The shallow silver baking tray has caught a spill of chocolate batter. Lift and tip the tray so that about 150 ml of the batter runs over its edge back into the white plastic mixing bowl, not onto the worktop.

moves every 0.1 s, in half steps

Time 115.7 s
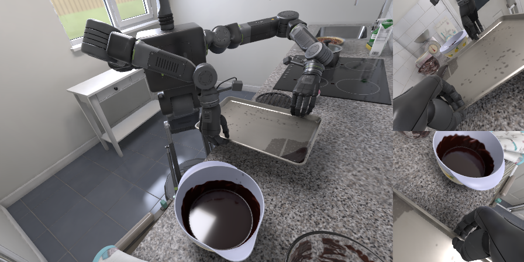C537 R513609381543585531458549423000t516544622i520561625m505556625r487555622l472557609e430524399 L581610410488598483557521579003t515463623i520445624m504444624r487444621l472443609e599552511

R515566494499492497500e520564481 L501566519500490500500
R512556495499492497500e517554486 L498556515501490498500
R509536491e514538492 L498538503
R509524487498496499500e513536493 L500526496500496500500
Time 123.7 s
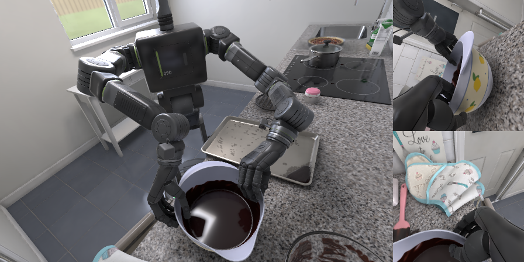C537 R476611314544580461411534469017t515532624i521562625m504565625r487564621l472565609e420544391 L525611327494584447594523526011t516464623i521439624m504437624r487437621l472435609e562585432

Rt500501500i500498500m500499500 Lt501491497i500505499m500503499
Rt500506498i500496499m500497499r500494500l500495500 Lt499505502i500498501m500500501r500502500l500503500
Rt499496502i500501501m500499501r500498500l500498500 Lt499503502i500501501m500503501r500505500l500506500
Rt500500501i500497500m500496500r500495500l500495500 Lt499503502i500501501m500503501
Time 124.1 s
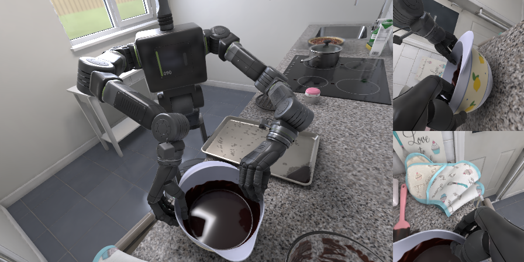C537 R476611314544580461411534469009t515536623i521558625m504562624r487560621l472562609e420544391 L525611327494584447594523526011t515465624i521439625m504438625r487439621l472438610e562585432

Rt500500502i500498501m500497501r500495500l500495500 Lt500498500i500504500m500505500r500505500l500506500
Rt500503500i500496500m500495500 Lt500496500i500504500m500505500r500505500l501500500
R499498502t500504500i500496500m500495500r500495500l500495500 Li500504500m500505500r501500500
Rt500505500i500495500m500495500r500495500l500495500 Lt500497500i500504500m500505500
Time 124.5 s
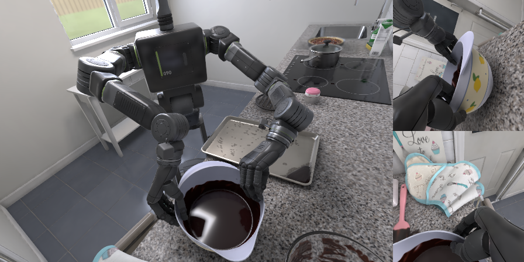C537 R476611314544580461411534469003t515538624i521555626m504556625r487554622l472556609e420544391 L525611327494584446594523525003t515463624i521444625m504445626r487442622l473439610e562585432

Ri500499500m500495500 Lt500501500i500505500m500505500
Rt500505500i500501500m500495500 L499498502t500502500i500505500m500500499
Rt501511495i499493497m500497498l500497500 Lt501488496i500505498m500503498r500501499l500502499
Rt503523489i499487494m501495496r501497499 Lt503476490i499510494m500506496r500503499
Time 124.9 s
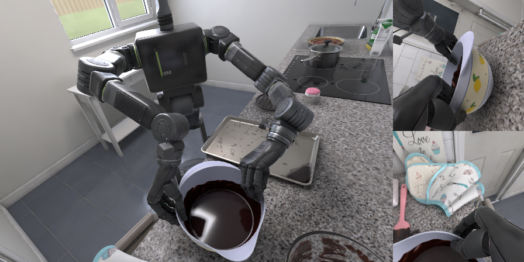C537 R476611314545580461411534469000t515540625i521554625m504554626r487552622l472552609e420544391 L525611327494584447594523526001t515463624i521448626m504446625r488442621l473440609e562585432

Rt504531483i499482492m501492494r501495498 Lt504469485i499514492m501509495r500503499
Rt504530485i499484493 Lt504471486
Rm500492496 Lr500503499
R498496503i501484493r501495498 L498494503m500509496
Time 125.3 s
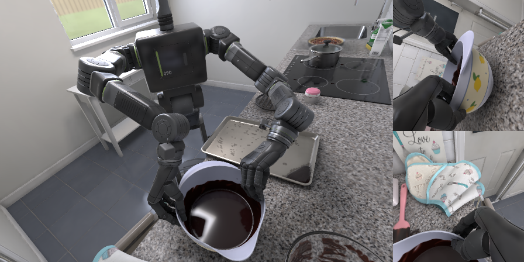C537 R476611314544581461411534469000t516541624i524552625m504554624r487552622l472551609e420544391 L525611327494584446594523525000t516461623i526449624m505447624r488443621l473441609e562585432

R498488503 L497488505
R498478508 L498480508l500501500
R500468509 L500468509
R500462509 L499460511
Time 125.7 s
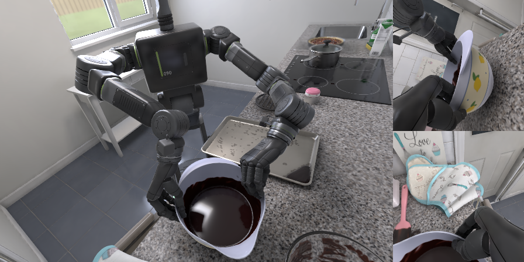C537 R476608314544581461411534469000t514541624i517553625m503554625r487552622l472551609e419543391 L525608327494584447594523526000t516461624i526449624m504447625r488444621l473441609e563584432

R499458511 L499456511
R500460509 L499460511
R500464509 L501466507i494514493r500503499
R501474507 L501472507e505484496
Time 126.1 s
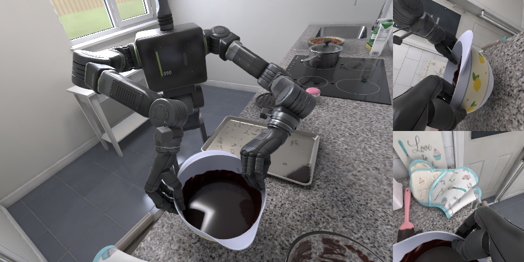C537 R476602316544581461411533469000t514541624i517553625m503554625r487552622l472551609e418539392 L525602329494584447594522525000t516461624i524448624m504447625r488443621l473441609e565582432

R500480504i503483492m501493497r501494497 Le503486495
hold
hold
L496494503r501504498
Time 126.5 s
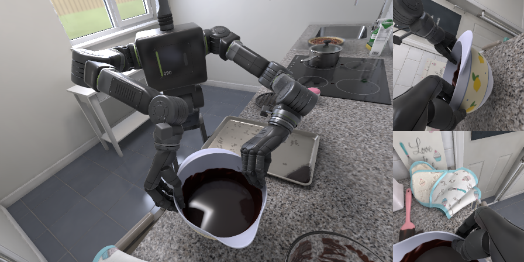C537 R477601316544581461411534469000t514541624i517553625m504554625r487551622l472551609e418538392 L526601329494584447594522525000t516461624i523448624m504447625r488444621l473441609e566580432

hold
hold
R497496505
hold
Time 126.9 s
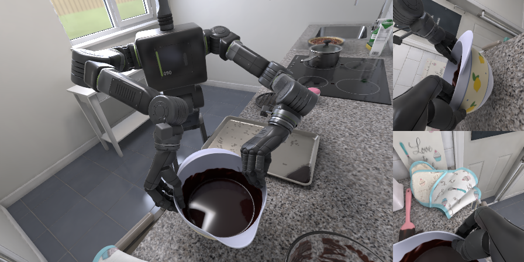C537 R477601316544581461411533469000t514541624i517553625m504554625r487551622l472551609e418538392 L525601329494584447594522525000t516461624i523448624m504447625r488444621l473441609e565580432

hold
hold
Lt502471486r500503499l501501500
hold
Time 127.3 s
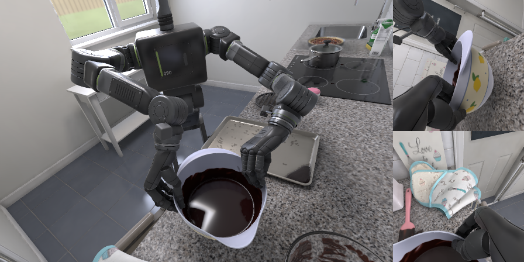C537 R476601316544581461411534469000t514541624i517553625m504554625r487551622l472551609e418538392 L525601329494584447594522525000t516461624i523448624m504447625r488444621l473441609e565580432

hold
hold
Ri503482492r501495498
hold
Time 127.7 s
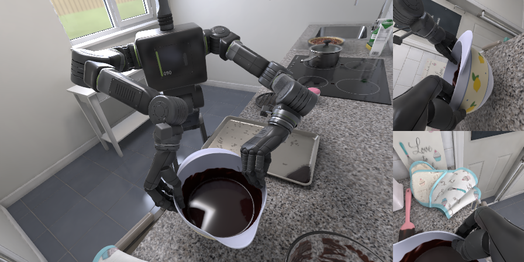C537 R476601316544581461411534469000t514541624i517553625m504554625r487551622l472551609e418538392 L525601329494584447594522525000t516461624i523448624m504447625r488444621l474442609e565580432

hold
hold
R498494503 Lr501504498l502501499
hold
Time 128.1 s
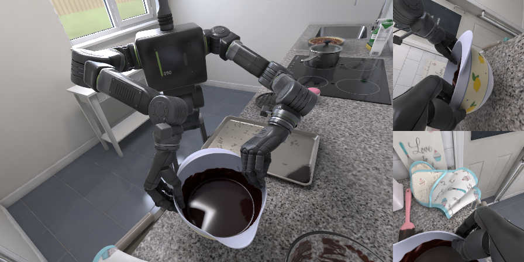C537 R476601316544581461411534469000t514541624i517553625m504554625r487552622l472551609e418538392 L525601329494584447594522525000t516461624i523448624m504447625r488444621l474442609e565580432

hold
Lr500503499l500499500
hold
hold
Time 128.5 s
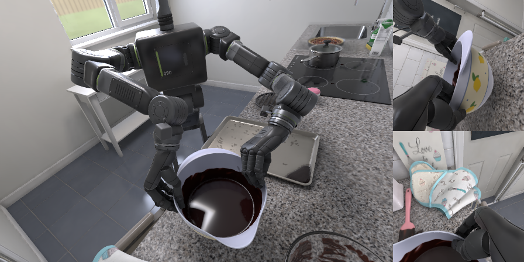C537 R476601316544581461411534469000t514541624i517553625m504554625r487552622l472551609e418538392 L525601329494584447594522525000t516461624i523448624m504447625r488444621l475441608e565580432

Ll498498500
hold
hold
R501488519 L501488519
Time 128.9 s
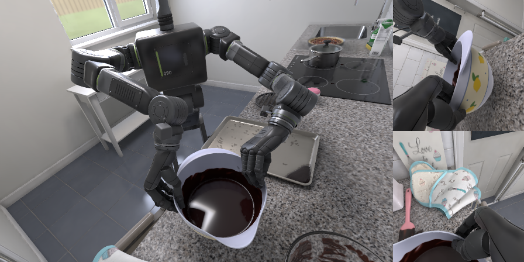C537 R476601316544581461411534469000t514541624i517553625m504554625r487552622l472551609e418538392 L525601329494584447594523525000t515461624i523448624m504447625r488444621l473439608e565580432

R504482534501502498500 L504482534
R509476550 L510476549500502500500
R511476559500504500500 L513478555
R517480564t506529485m500494497 L518480558
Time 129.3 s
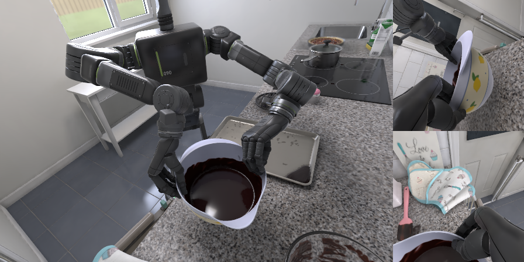C537 R478598325544581460411533470000t514541624i517553625m504554625r487552622l472551609e416534392 L527597337494584446594522524000t516461624i523448624m504447625r488444621l473439608e571581437

R521482569501504498500 L522484563502502501500r500504498
R526484574504504500500 L527484567503504502500
R527484579507504499500 L529484571508504502500
R530486583509504500500 L532486575510504503500
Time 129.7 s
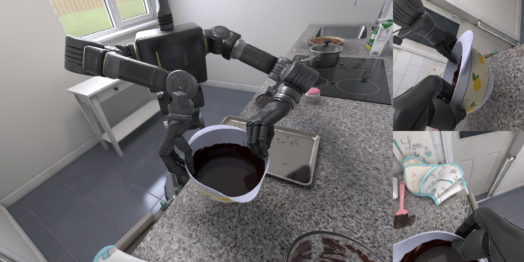C537 R484596338543582461410534473000t514541624i517553625m503554625r487552622l472551609e417530394 L533595350492586449595522523000t515461624i523448624m504447625r488444621l473439608e579582446

R530488585511504501500e525480509 L533488577510504503500e542492553
R534490587512504502500m501495498e533480511 L535490581512502502500
R537490589512504502500 L539490583512502502500
R539492590513504501500 L540492584514504503500
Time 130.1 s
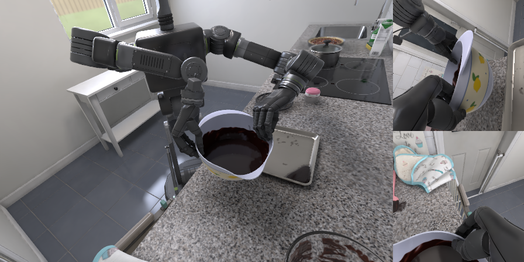C537 R491594355540585466409534478000t514541624i517553625m503554625r487552622l472551609e422526396 L540594365490589455595522523000t515461624i523448624m504447625r488444621l473439608e587581458

R539494590515504502500 L542494585514504503500
R541496591515504502500 L542494585516504504500
R539496590515504502500 L540496584516504504500
R541496591515504502500 L541498582517504502500
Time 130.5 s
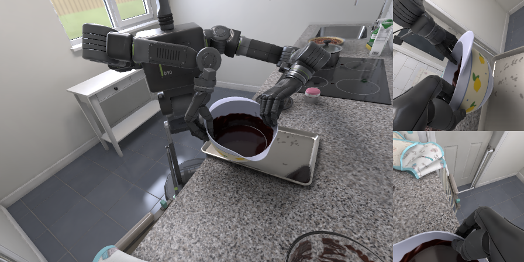C537 R499595372538589474408534483000t514541624i517553625m503554625r487552622l472551609e429525398 L549594381486592464595523522000t515461624i523448624m504447625r488444620l473439608e593578470

R539498590517504502500e545528502 L541498582517504502500
R538500588517504502500t505528486r501494497e541548495 L541498580517504502500
R538502585518504501500e542560494 L539500579517502502500
R535500577515504502500e544540504 L537500573515502502500
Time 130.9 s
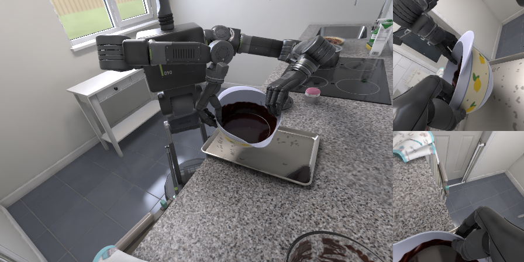C537 R506595386536592481407534488000t514541624i517553625m503554625r487552622l472551609e437532398 L556595394485595473595522522000t515461624i523448624m504447625r488444620l473439608e598574482

R535500574513504501500e544524511 L536500570514502503500
R531498572513504501500 L534498567514504503500
R530502569513502501500 L531500563514504503500
R527500563512502500500 L528500557513502501500
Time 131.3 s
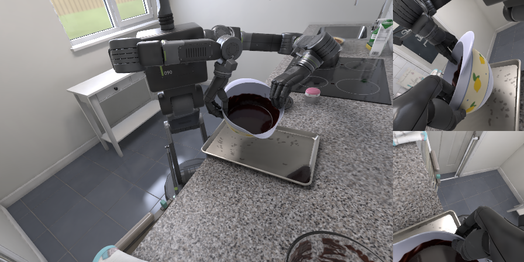C537 R513596401534593489406534493000t514541624i517553625m503554625r487552622l472551609e444536400 L563596408482597483595521522000t515461624i523448624m504447625r488444620l473439608e600569492

R524500556512502500500 L525500550513502501500
R520498550511504501500 L520498546511502501500
R516498541509502500500 L517498539508502502500
R510498528 L511498526504500500500m501510495r501505498
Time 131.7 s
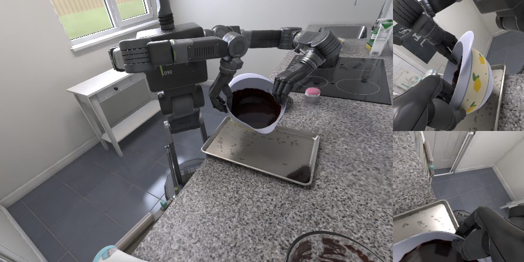C537 R518597410533594495406533497000t514541624i517553625m503554625r487552622l472551609e450537403 L568597417481598489595521522000t515461624i523448624m504447625r488444620l473439608e600565499

hold
R498496503501502498500
hold
hold
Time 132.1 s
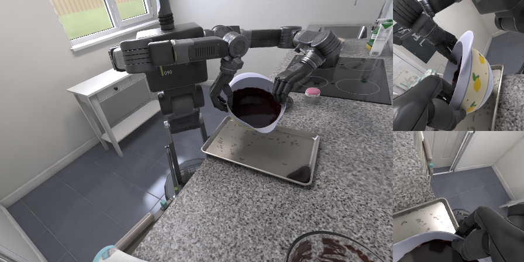C537 R518597411534594495406533497000t514541624i517553625m503554625r487552622l472551609e451538403 L568597417481598489595521522000t515461624i523448624m506447625r488444620l473439608e600564500

hold
hold
hold
hold
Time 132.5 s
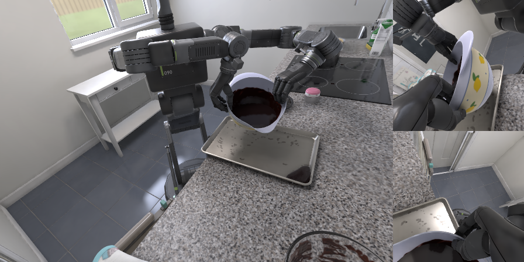C537 R518597411534594495406533497000t514541624i517553625m503554625r487552622l472551609e451538403 L568597417481598489595521522000t515461624i523448624m506447625r488444620l473439608e600564500

hold
hold
hold
hold
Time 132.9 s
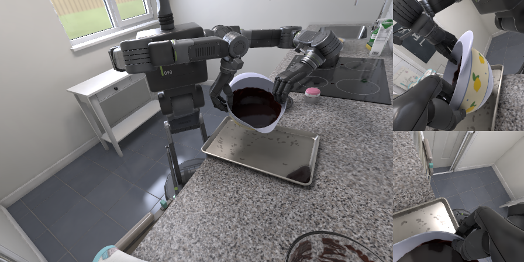C537 R518597411534594495406533497000t514541624i517553625m503554625r487552622l472551609e451538403 L568597417481598489595521522000t515461624i523448624m506447625r488444620l473439608e600564500

Lt504471486m499509495
hold
hold
hold
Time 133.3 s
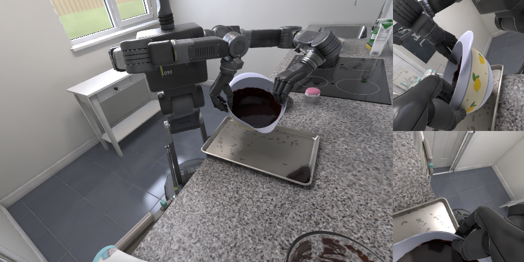C537 R518597411534594495406533497000t514541624i517553625m503554625r487552622l472551609e451538403 L568597417481598489595521522000t516461624i523449624m504447625r488444620l473439608e600564500

hold
hold
hold
hold
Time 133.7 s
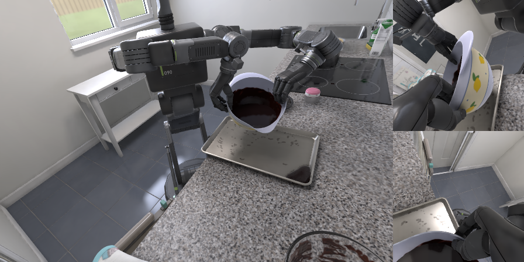C537 R518597411534594495406533497000t514541624i517553625m503554625r487552622l472551609e451538403 L568597417481598489595521522000t516461624i523449624m504447625r488444620l473439608e600564500

hold
R496496503503500499500 L497494501503500499500
R496496503504500500500 L497494501504500500500
R497494501507500499500 L497494501509498500500
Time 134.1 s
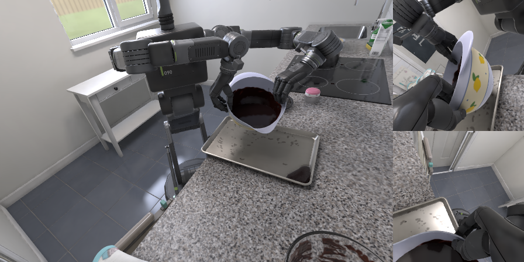C537 R518597411533594497406533497000t514541624i517553625m503554625r487551622l472551609e451538403 L568597417481598491595520522000t516461624i523448624m504447625r488444620l473439608e600564499

R498494499509502500500 L497496501509498500500m501510494
R497494498511502501500 L497496501511498501500
R496496500511502501500 L497496501511500501500
R497496501511500501500 L497494501511500501500
